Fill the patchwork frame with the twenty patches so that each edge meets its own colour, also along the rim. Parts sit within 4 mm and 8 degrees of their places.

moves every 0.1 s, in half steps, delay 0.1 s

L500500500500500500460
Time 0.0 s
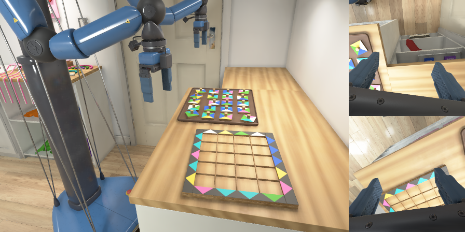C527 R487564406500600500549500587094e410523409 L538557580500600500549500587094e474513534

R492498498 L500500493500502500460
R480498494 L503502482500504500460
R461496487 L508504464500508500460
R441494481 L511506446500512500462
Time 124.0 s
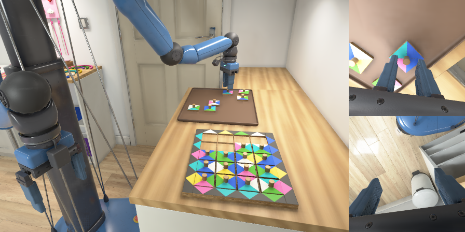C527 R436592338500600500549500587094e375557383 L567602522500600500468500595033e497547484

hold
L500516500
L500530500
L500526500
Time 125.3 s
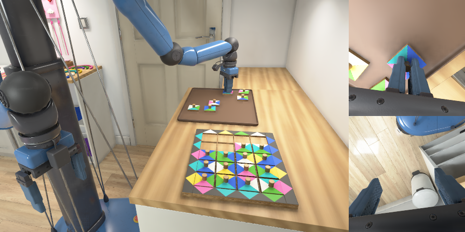C527 R436592338500600500549500587094e375557383 L567607522500600501468499595012e497547483

L500480500
L499462498
L497458488
L493464474
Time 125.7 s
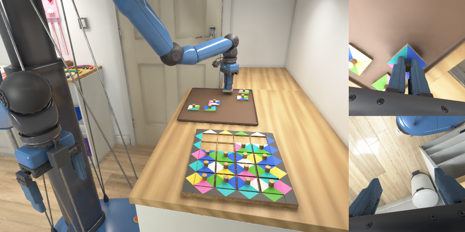C527 R436592338500600500549500587094e375557383 L567602522500600501468499595012e497548483

L489474453
L485486431500498500500
L481494410
L476498395498498501500
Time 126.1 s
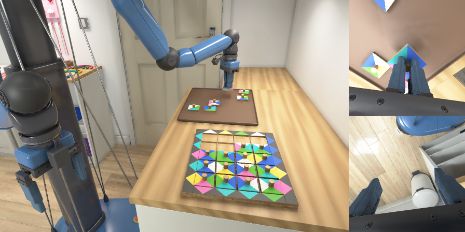C527 R436592338500600500549500587094e375557383 L564597509500600501467499594012e493551478

L473500387498496501500
L472500381
L472500378498498501500
L474500379498498501500
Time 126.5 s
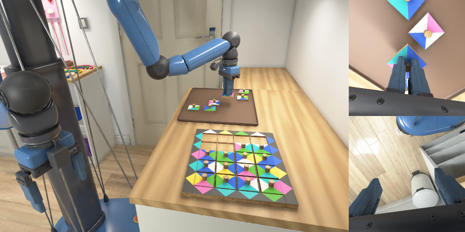C527 R436592338500600500549500587094e375557383 L558597483500600501465499594012e484557467

L474500379498498501500
L472502378500496500500
L472502378
L475500378498498501500
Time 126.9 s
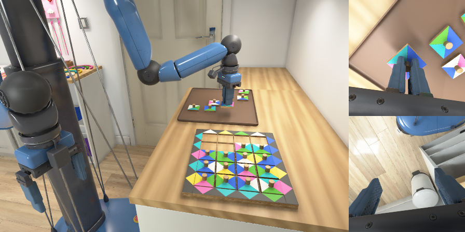C527 R436592338500600500549500587094e375557383 L552597456500600502463498593012e476560459

L474500377498496501500
L474500377
L475500378497498499500
L474500379497498499500
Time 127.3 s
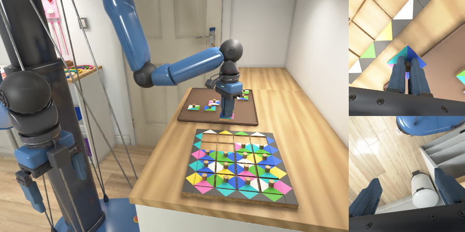C527 R436592338500600500549500587094e375557383 L547597433500600502461498592012e473560453

L475500386498496501500
L479500395
L483504414
L488512432
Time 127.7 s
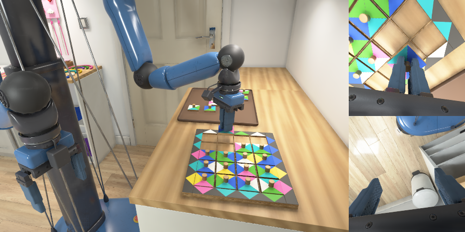C527 R436592338500600500549500587094e375557383 L540597405500600501459499591012e475559446

L491524456497498499500
L496532474
L498524489500500500500
hold
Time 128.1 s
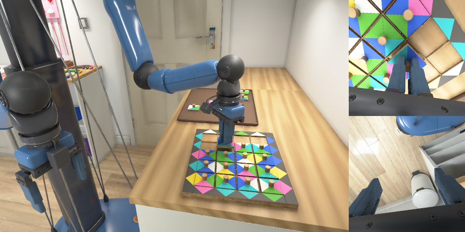C527 R436592338500600500549500587094e375557383 L538603397500600501458499591012e475558443

hold
hold
L501504502
L501510502500498500500
L501514502
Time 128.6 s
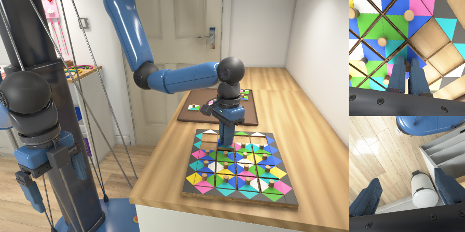C527 R436592338500600500549500587094e375557383 L539604397500600501458499591012e475558442

L500512500
L500508500
L500504500500500500521
hold
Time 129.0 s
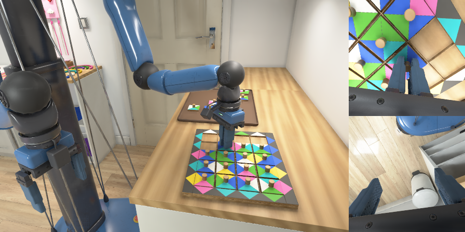C527 R436592338500600500549500587094e375557383 L539606397500600501458499591012e475559443

hold
hold
hold
hold
L500498500
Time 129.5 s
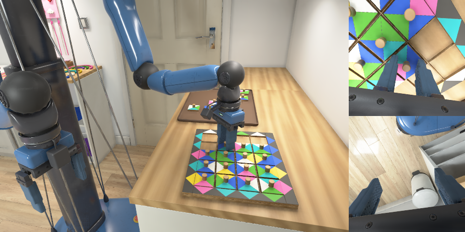C527 R436592338500600500549500587094e375557383 L539606397500600501458499591033e475559443

L500484500
L498468501
L499464510500496500500
L499470524500490500500
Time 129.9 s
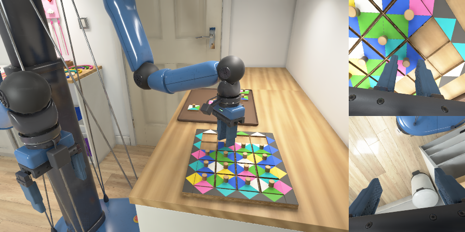C527 R436592338500600500549500587094e375557383 L539602397500600501457499590033e475558442

L499480543500482500500
L498488560500474500500
L496494580500466500500
L497498596500460500500
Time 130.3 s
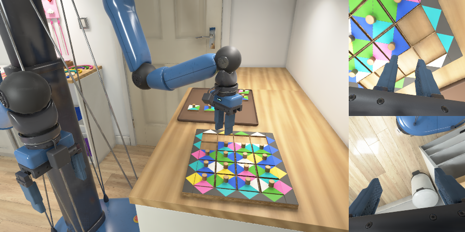C527 R436592338500600500549500587094e375557383 L538598408500600500443500582033e473560446

L496500606500456500500
L497500608501454502500
L497500608503454501500
L497502611502454499500
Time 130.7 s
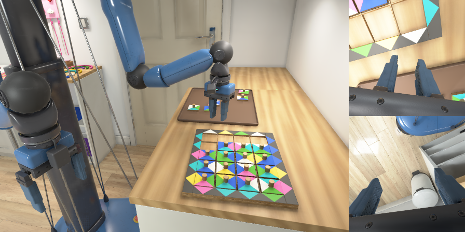C527 R436592338500600500549500587094e375557383 L538598432499600500419500558033e466562454

L497500611502454499500
L497500608501454502500
L497500604501456502500
L499500595502460499500
